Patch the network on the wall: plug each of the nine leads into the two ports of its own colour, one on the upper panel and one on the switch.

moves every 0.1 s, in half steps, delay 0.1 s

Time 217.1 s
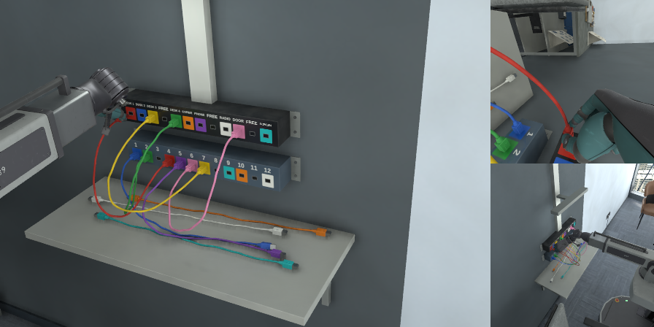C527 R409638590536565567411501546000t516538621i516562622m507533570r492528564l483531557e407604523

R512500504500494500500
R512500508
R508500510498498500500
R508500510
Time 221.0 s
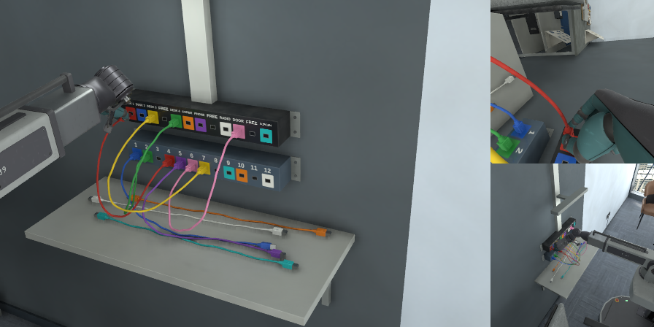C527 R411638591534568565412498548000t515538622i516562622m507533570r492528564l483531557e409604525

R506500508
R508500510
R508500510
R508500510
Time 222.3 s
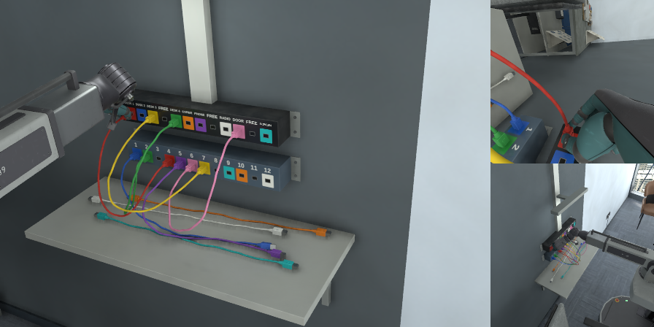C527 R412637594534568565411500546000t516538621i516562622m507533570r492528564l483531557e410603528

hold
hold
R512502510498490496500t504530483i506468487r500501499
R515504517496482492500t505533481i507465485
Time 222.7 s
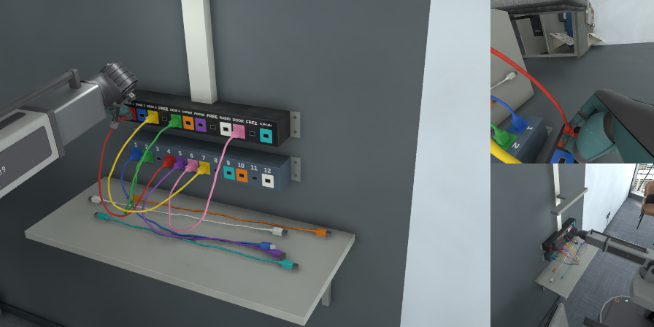C527 R412638594533568566410501544000t517538621i516562622m507533570r492528564l483531557e411603529

R517504521496484492500t504533481i507464484
R517504523498490496500t502531482i507463483
R515506519500494498500t501531482
hold
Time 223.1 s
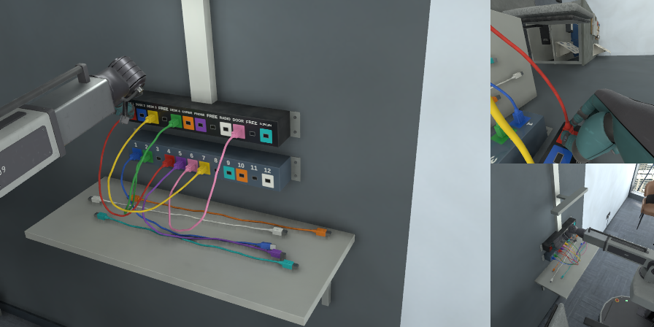C527 R414637596529568568406506534000t520541620i516564622m507533570r492529564l483531557e415602533

R512506514
hold
hold
R506506506502510502500
R500504500504518506500t500524487i504471489
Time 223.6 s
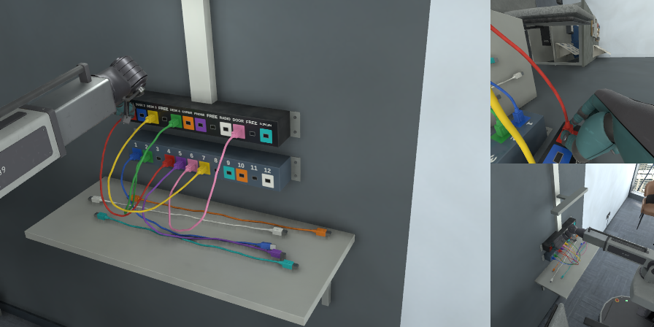C527 R414637596529568568406506534000t520541620i516564623m507533570r492529564l483531557e416602534

R498504500504520508500t500509497i501490498
R498502500504516506500t502500500i499500500r500499500
R498502500502510504500i499501500r500499500
R498500498t502500499r500501500
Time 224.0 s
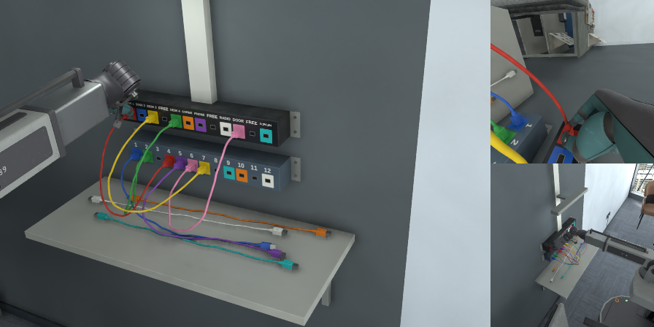C527 R413637595533567566411501545000t518539621i516565623m507533570r492529564l483531557e412603530

R494490488i500501500r500501500
R489476472500502500500t501499499i500503500
R498462448500508504500
R514456430498514508500t499496500i500502500m500500503r499500503l500500502
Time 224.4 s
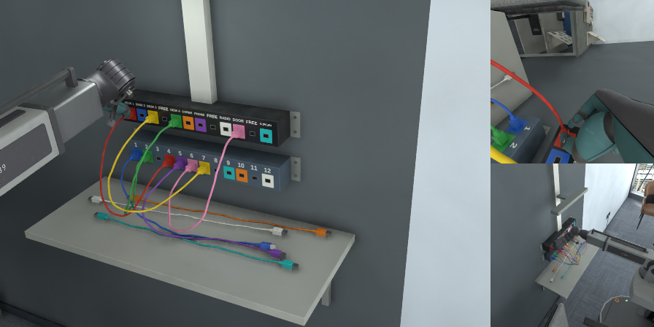C527 R411634591534568565411500547000t520538621i516567623m507533570r493529565l483531557e410601527

R543464423496522512500t497492501i499503500m500501510r499499505l500499505
R566476426494530514500t496492501i499501500m500501507r499499506l499501507
R582486433493532516500t497494501m499503511r499502508l500500507
R588492437493534518500i500498500l500502508
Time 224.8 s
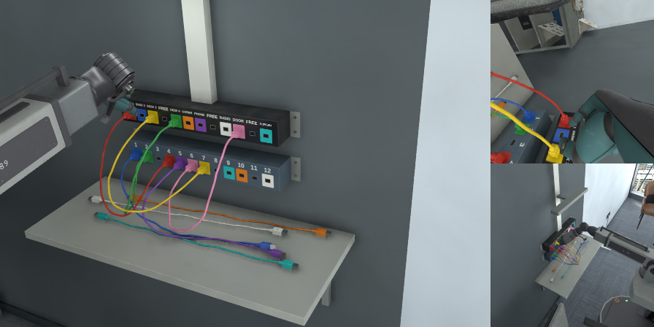C527 R421628575539573557421494561006t517530621i515570623m507533578r492528571l482531562e412595512

R592494439495534518500t499498501m499502507r500502505l500501506
R594494441495534516500t499499500r500501503l500501505
R596494443493532516500m500501503
R596496445493532516500r500500501l500501502
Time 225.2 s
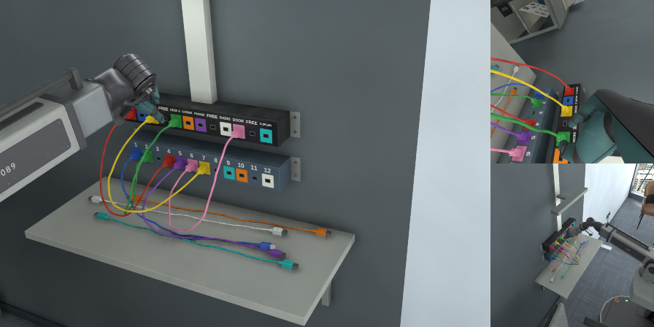C527 R440627562541579545439487578009t515528622i515568623m506536585r491531577l482532569e422593501

R596498447493530516500
R596500447496530514500
R596502449496530514500
R598508447495532516500
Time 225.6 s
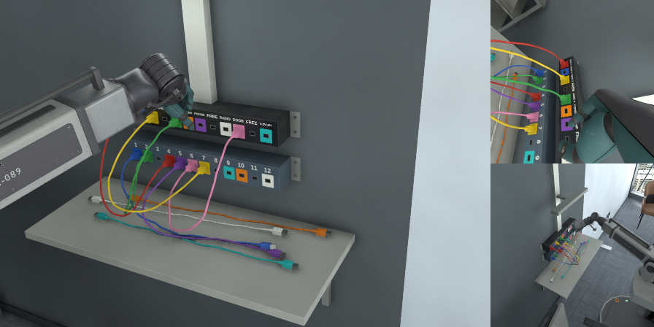C527 R460626550540586533459484590009t515528622i515568623m506536587r491531578l482532570e435591494

R594520449493532516500
R590534449493532516500
R582552453493530516500
R573566456495530516500
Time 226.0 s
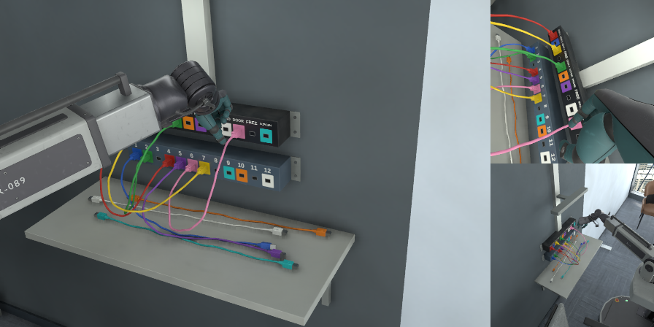C527 R478632538535591522482484597009t515528622i515568623m506536587r491531578l482532570e448593487

R563580462495530516500
R555586466493528516500
R549592470493526516500
R545596471493526516500
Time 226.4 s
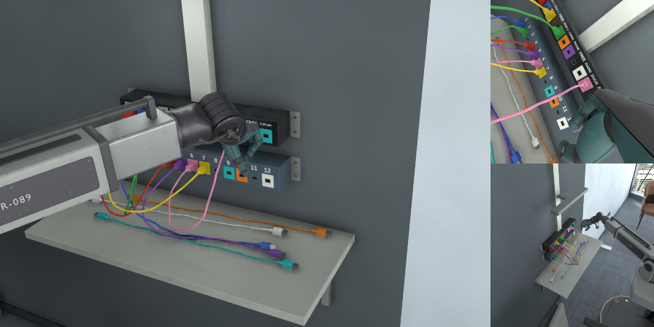C527 R491649530527596512504486599009t515528622i515568623m506536587r491531578l482532570e458604483

R543596473494526514500
R543598475494526514500
R539600479494526514500
R535602481494528512500
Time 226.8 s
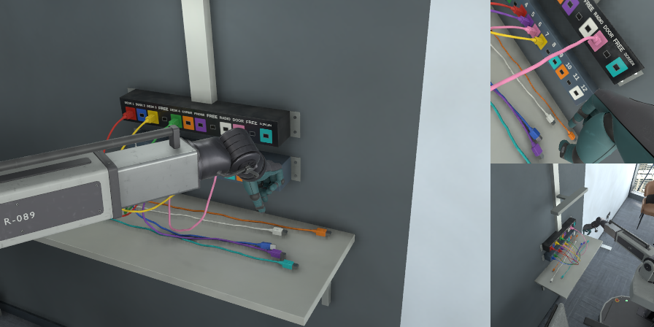C527 R500669524517598505523491597009t515528622i515568623m506536587r491531578l482532570e466618481

R529600485494528510500
R522594491492526508500
R514578498492520504500
R506554502494514502500
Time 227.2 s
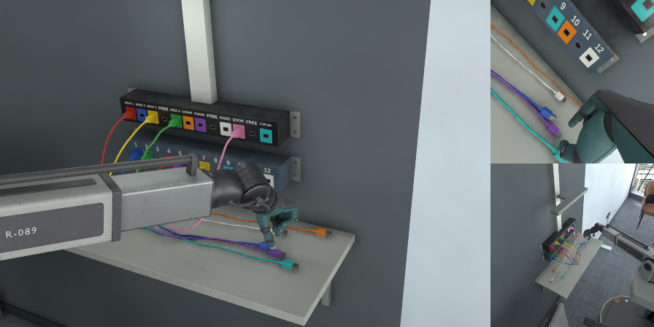C527 R505690521510599497542498591009t515528622i515568623m506536587r491531578l482532570e470634483

R500526502496508500500
R500508500
R500502500500500500500
hold
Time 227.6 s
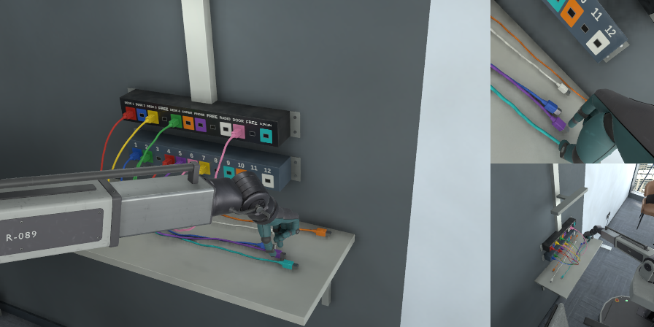C527 R505695521509599495546500589009t515528622i515568623m506536587r491531578l482532570e470640485

R500500502
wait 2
R500500502
R498500502
hold
R500500502
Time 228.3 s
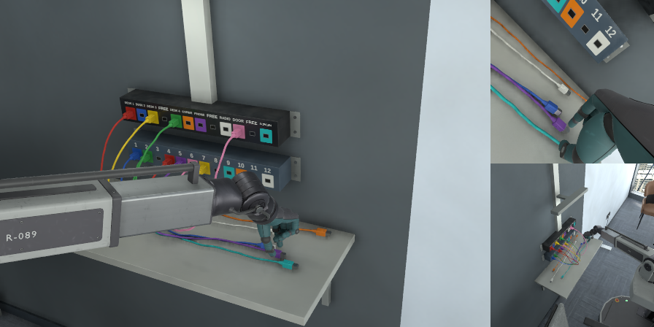C527 R505695521509599495546500589009t515528622i515568623m506536587r491531578l482532570e470640485

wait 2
R500502508496500494500i500498500
R497506518492500486500t500505499i500493499m500500499r500500499l501500500
R497510524491500480500t500501500i500498500m500499500
R497510522491500480500t500503500i500496500m500499500
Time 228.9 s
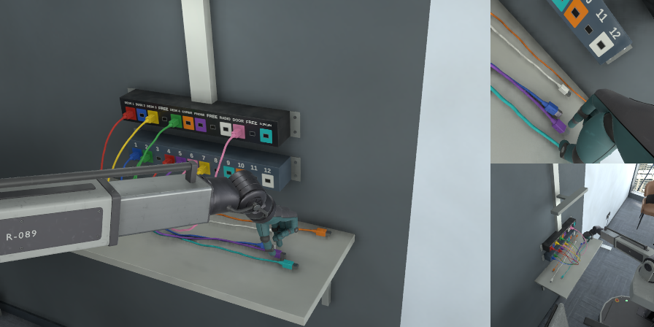C527 R505695523514599493546500589007t515529622i515565623m506536587r491531578l482532570e468640487

R497510518491500484500t500500501i500502500m500500501
R498512512492500488500
R498516508496500492500m500501500
R500518504498500496500
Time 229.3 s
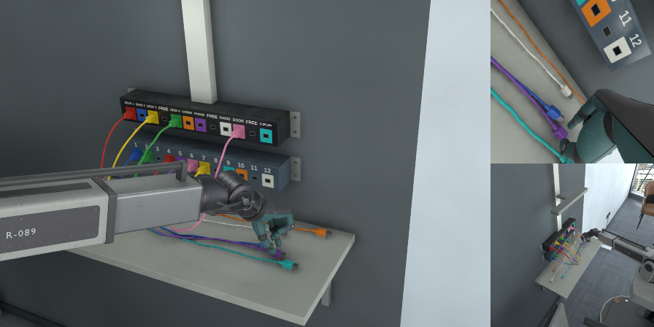C527 R505697526525596486546500589005t515530622i516564623m506536587r491531578l482532570e463643493

R500520502
R500518502
R500510502
hold
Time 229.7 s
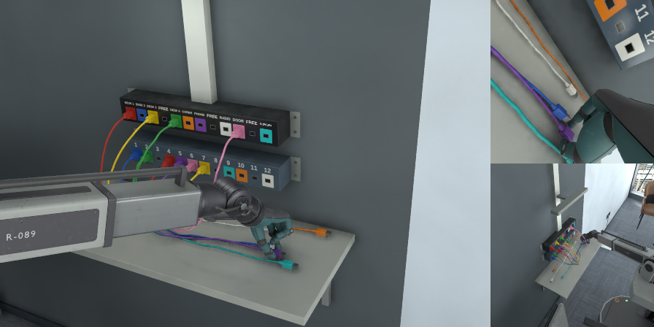C527 R505701526527595485546500589005t515530622i516565623m506537587r491531578l482532570e462647493

Rt500503500i500498500
Rt500506500i501495499
hold
Rt500505500
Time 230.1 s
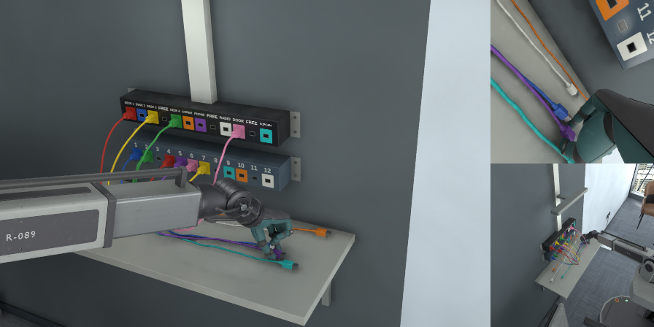C527 R505701527527595486546500589002t515533622i516563622m506537587r491531578l482532570e462647494

Rt500503499i499503501
Rt501511495i500494499m500499497r500499497l501500498
Rt502518492i502484496m500498496r500499496l501499496
Rt502518491i503479493m500498496r500499496l502499496
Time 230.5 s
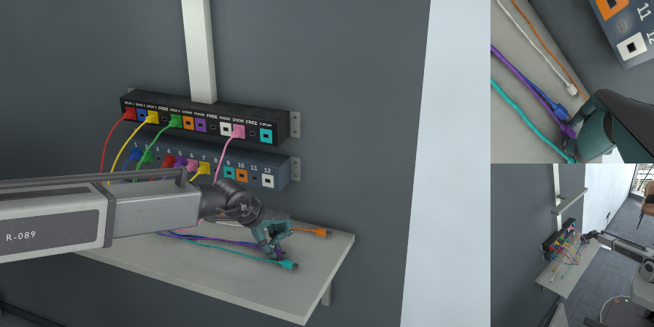C527 R505701527527595485546500589000t515537622i516563622m506536586r491531578l482532570e462647494

Rt502514495i503484495m500498496r500499496l502499496
Rt501508498i502490498m500498496r500499496l502500496
Rm500499496r500499496l501499496
Rt501509497i501491498m501499496r500499496l501499496
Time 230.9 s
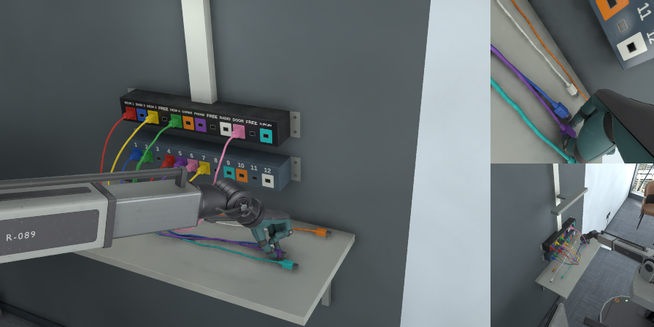C527 R505701527527595486546500589000t515537621i516561622m506534581r492530573l484531564e462647494

Rt501510497m501499496r500499496l500499496
R504500498m500499496r500499496
R516492489500498504500m500499496r500499496
R529482475500496510500t502511496i501492498m500499496r500500496l500501499
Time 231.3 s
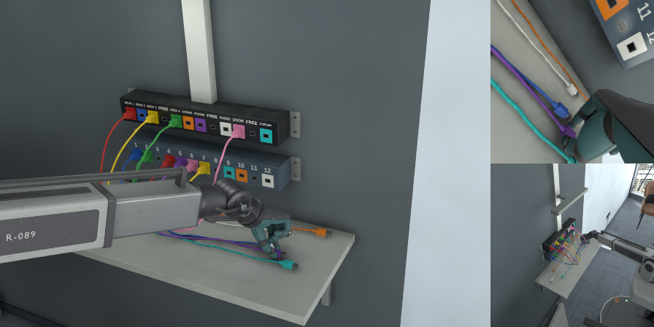C527 R505701526527595486546500589000t515536622i516561622m507533576r492528569l484530559e462647493

R538472453495496516500
R534470437489496518500m500500497r500500497l500501499
R511480422481500515500r500500497
R485494415476504511500t502513495i502490497m500501498
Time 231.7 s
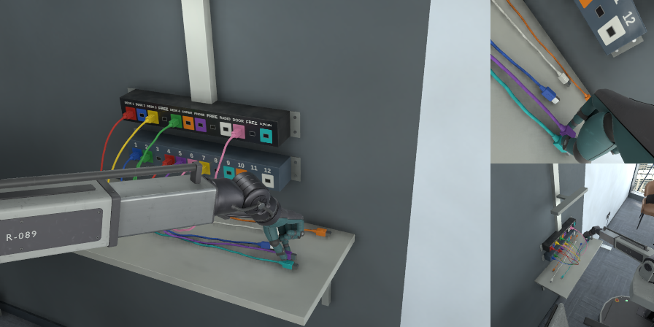C527 R511697517519597483543507590000t515536622i516561622m507532572r492528566l483531557e472641487

R471508415474506507500t502516494i502487496
R471518421474508505500t502517493i502484495r500501498
R476524441480506503500t502518492i502482494
R483522463484504501500t502515494i503485496
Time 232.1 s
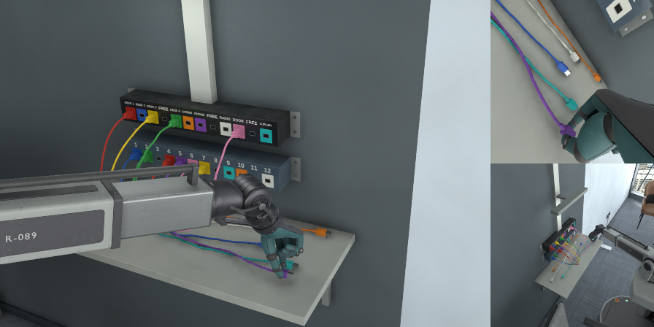C527 R507697500512594467546525585000t515538622i516561622m507533570r492528565l483531557e470638479

R493514482t501505498i501495499r500499500
R498504496t500499500i500501500
R500498500
R500494502t500499500i500501500
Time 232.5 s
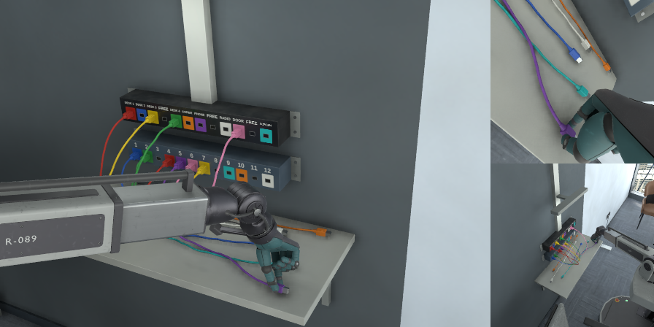C527 R504700494511591460547531583000t515537622i516562622m507533570r492528565l483531557e468640478

R500488502502500494500t500499500
R500482502506500486500t500497500i500502500
R498478500513500478500t500491500i500508500m500500505r500500503l500500503
R498480500515502472500t500495500i500505500m500500506l500500506
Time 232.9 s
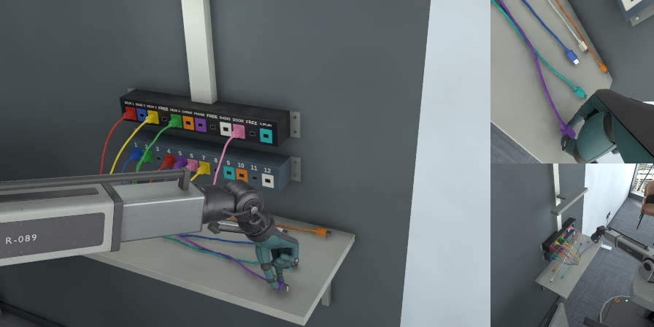C527 R504698494515591462548527583000t515535622i516564622m507533570r492528565l483531557e466639477

R498484500515502470500t500495500m500500506l500500505
R500488500515500468500i499501501m500500506r499502506l500501505
R500492500517500469500m500500506l500501505
R500494500517500469500i499500500m499501506r499501504l500501505
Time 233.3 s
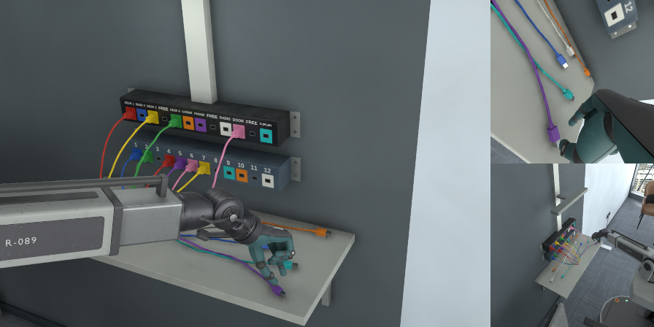C527 R505694494533590472553507585007t515529622i516570623m507533577r492528569l483531562e455640472

R500494500513500472500i500498500m499501503r500501503l500500503
R500496500511500476500i500498500m500501503r500501503l500501502
R502498502509500484500i500498500m500501503r500501503l500501502
R502500502506500490500l500501502
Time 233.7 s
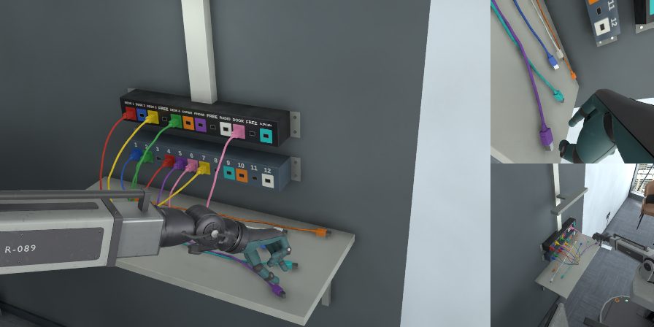C527 R505692494551584481552488584008t515528622i515569623m506533583r492530575l482532566e447645467

R502500502502500494500m500501502r500501502l500500504
Rm500502501
Rm500502502l500500502
R500502500
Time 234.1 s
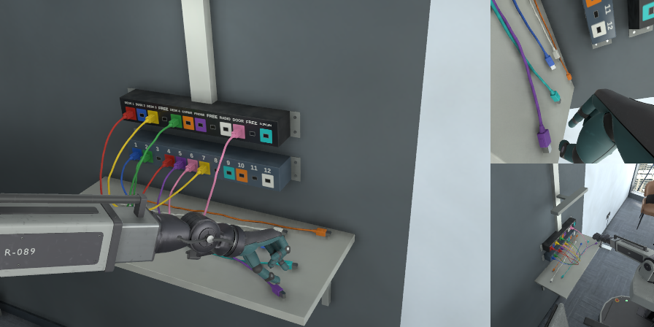C527 R506692495555582483551483584008t515528622i515567623m507535586r492531578l482532570e446646467

hold
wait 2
R502502500
hold
hold
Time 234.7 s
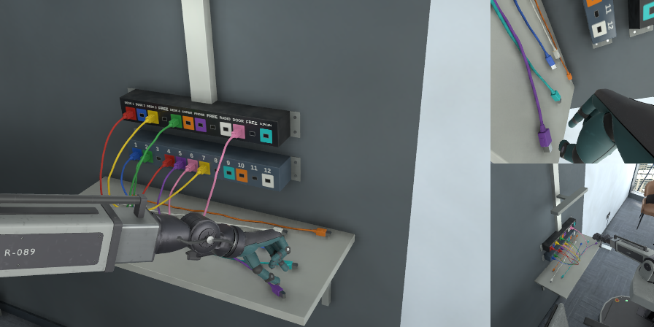C527 R506692494555582483551483584009t515528622i515567623m506536587r492531578l482532570e446647466

hold
R498502500500504498500t500503500i500496499
R496502500500506496500t500503499i500495499m500500499
R496504502500508496500t501510497i502489498m500499497r500499497l501500498
R498504500502508496500t500502500i500501500m499500500r499500500l500500501
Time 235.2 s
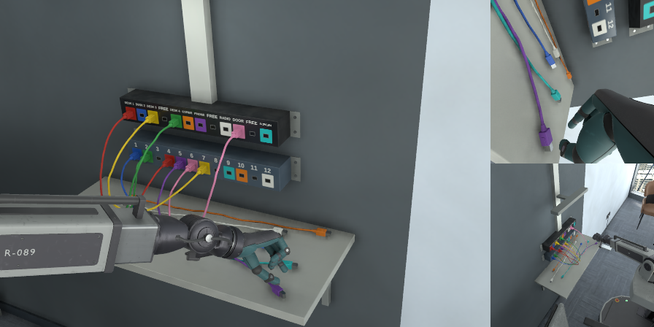C527 R505693494556581482553482583005t515530622i515564622m506536587r492531578l482532570e445647467

R498502500502508494500m500500501
R496502500500506494500i499505501r500500501
R496502502500506496500i499503501
R498504502500506496500i500501500
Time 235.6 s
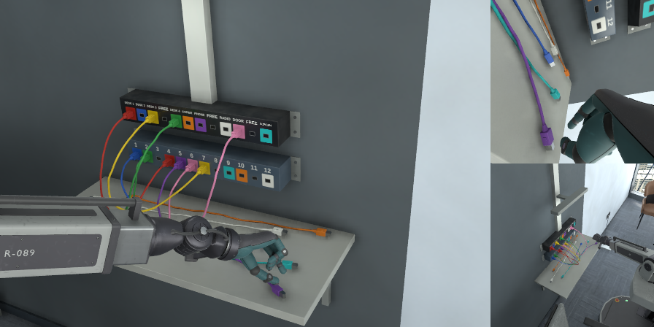C527 R505693494557579480557479580003t515532622i516564622m506536587r491531578l481532571e442649468

R498504500500508496500i500498500
R496504500502508494500t501508498i501494499m500500499r500500498l501500499
R496504500502508494500t499500500i500503500m500501500r500500499l501500500
R496504502502508494500t500499500i500501500
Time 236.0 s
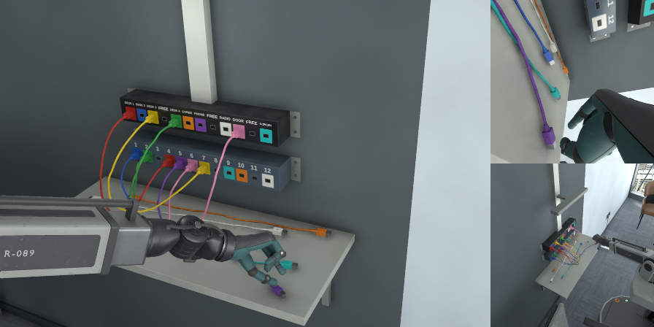C527 R504694494559578477560477577001t515533622i516563622m506536587r492531578l482532571e440651469

R496504502500510494500t500501500i500501500m499500500
R496504500500512492500t501511496i501489498m500498496r500499496l501500498
R494506500502516488500t502520492i503481495l501499496
R492508502504520486500t502518492i503482494m501498496r500499496l502499496
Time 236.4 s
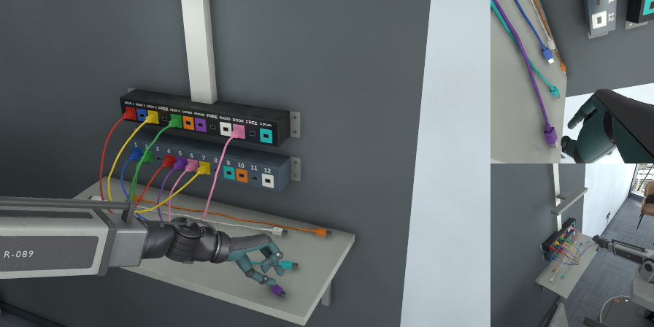C527 R503694494561575474564473572000t516537621i516562622m506536586r492531578l482532570e437653471

R492508502505522484500t499489504i498511502m500501503r500501502l500501503
R494510502503522484500t499489504i499509502
R494508502502518488500t499489504i499508502m500501503l500501502
R496506502502514490500l500501502
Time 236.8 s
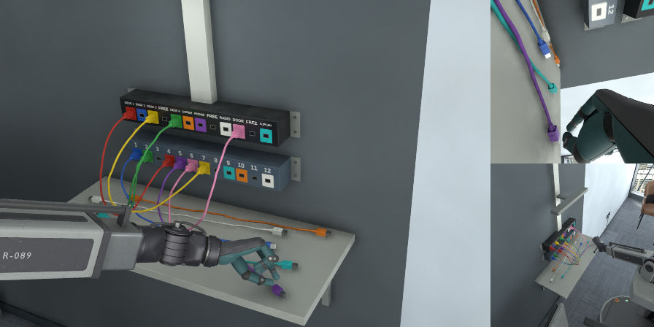C527 R501696493564569467571464561000t516537621i516561622m506536586r492531577l482532569e433659477

R498506500502510494500
R498506502500506496500
R498510502500504496500
R498514502500504498500
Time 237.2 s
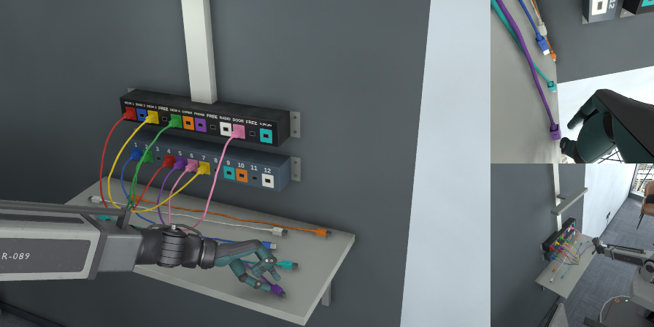C527 R500697493565566463573459555002t515532622i516563622m507536587r492532578l482532571e431662480

R500518500
R500520500500502500500
R504514502500500498500
R508506506502500498500
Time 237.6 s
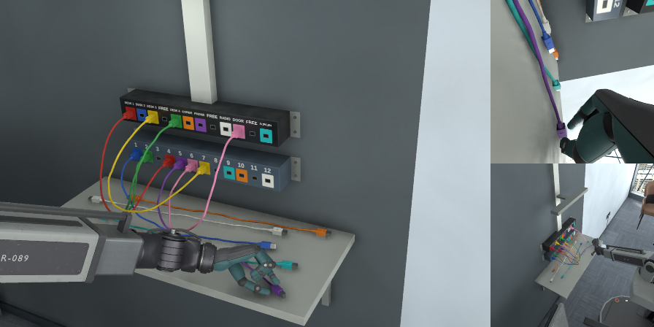C527 R500700493565566461574458553002t515532622i516563622m507536587r492532578l482532571e431665481

R512502508500500500500
R512502508498500502500
R512502508496500508500
R512502508494500510500t501499500
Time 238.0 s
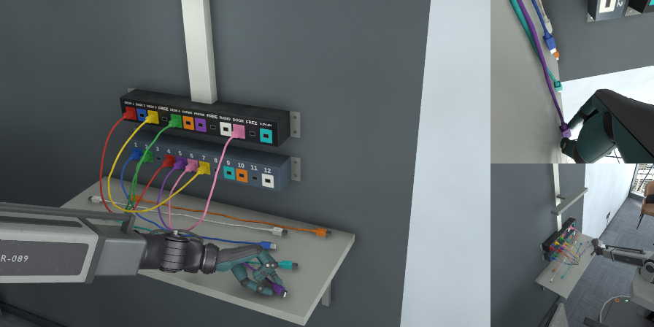C527 R502701494565565461573458553002t514532622i516564622m507536587r492532578l482532571e432666482

R508502506494500508500i500499500
hold
hold
hold
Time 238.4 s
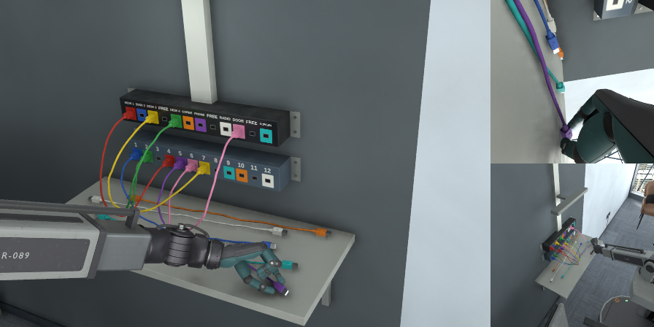C527 R503701495562567459575464555003t515532622i516564622m507536587r492532578l482532571e435664484

Rt501504500
Rt500505500i500499500
Ri500499500
Rt500504500i500499500
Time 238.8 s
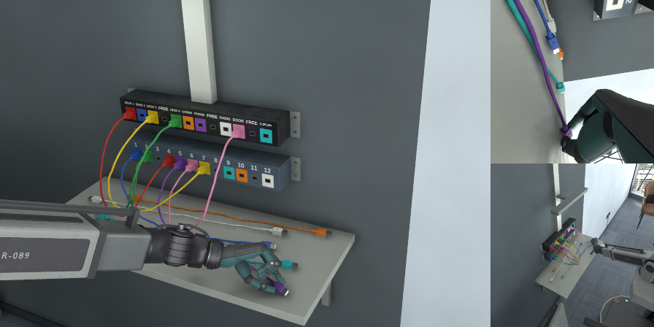C527 R503701495562567459575464555000t515535622i515564622m507536587r492532578l482532571e435664483

Rt500500499
Rt501504498i501494499m500499498r500499498l501500498
R504502502498500504500m500498496r500499496l501499496
R506502504494500510500i501495499m500498496
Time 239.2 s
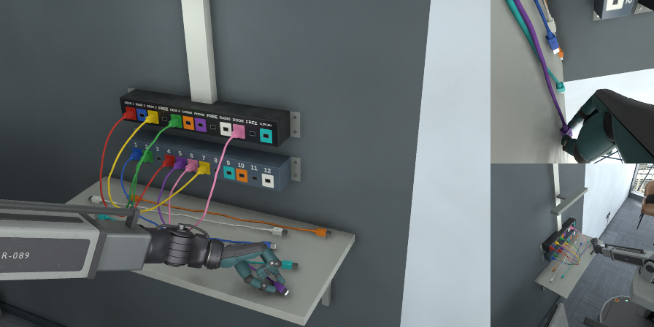C527 R503701495562567459575464555000t515537621i516564622m507536586r492532578l482532570e435664483

R506504504489500516500m500498496r500499496l501499496
R506506506487500518500m500499496r500499496
R508506506485500520500t501503499r500499496l501500498
R510506506481500523500t501502500m500500497r500499496
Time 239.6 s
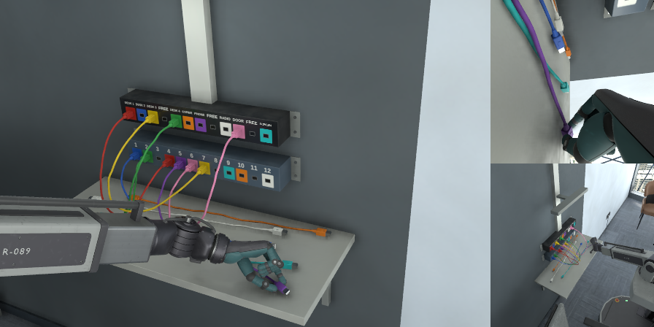C527 R504701496555570454579476557000t515537621i516564622m507534581r492530573l483531565e438661486

R510506506481500527500
R508506508483500525500
R506504506487500518500
R504504504494500510500
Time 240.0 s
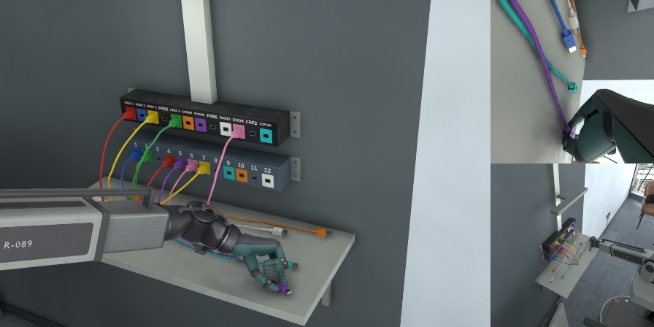C527 R505702497542572445581497559000t514536622i516563622m507534579r492530571l483531564e444657490

Rt503504499
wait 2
Rt504510496i501491498
Rt504517493i502484496m500499498r500500497l501500499
Rt505522490i503479493m500499496r500499496l501500497
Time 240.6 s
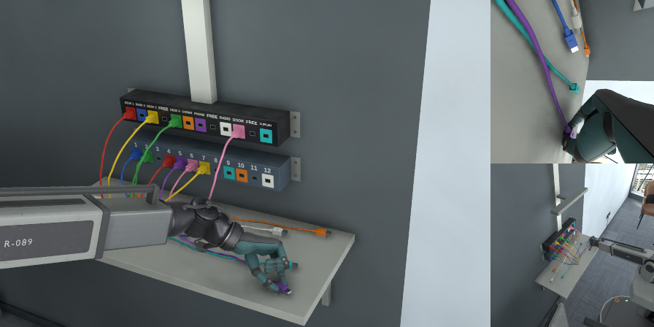C527 R505702497540572444581501559000t514537622i516562622m507534579r492530571l483531564e446655492

Ri504479493m500499496r500499496l501500496
Rt505522490i504478493m500499496r500499496l501500497
Rm500499496r500500496l501500497
R500502500500498500500m500500496
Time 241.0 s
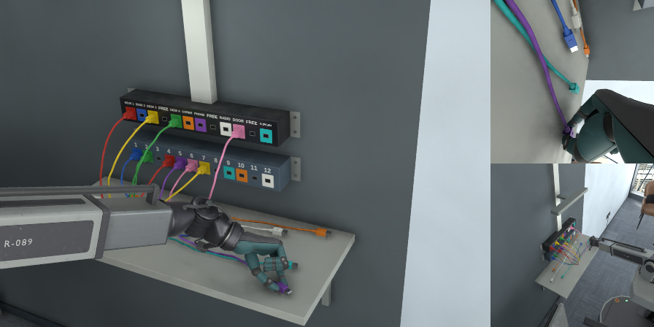C527 R505702497540572444581500559000t515537621i518561622m507533574r492529567l483531559e446655492

R490498488504494500500
R481492473506490502500t505522490m500500498r499500497l500500499
R471484465512482510500
R467480469515476519500t505516494i499485496
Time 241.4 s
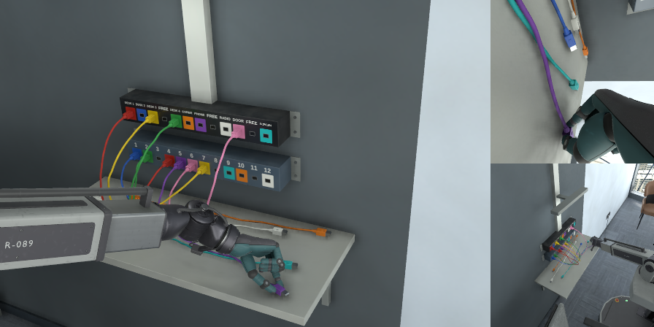C527 R502701494542574448578500563000t515537621i519561622m507533570r492529564l483531557e444654487

R463476477517476523500t505514495i499488496
R465478483517476525500t505517494i500485496
R462480487519476527500t504520492i502484495
R462482493517478529500t503522490i503482494
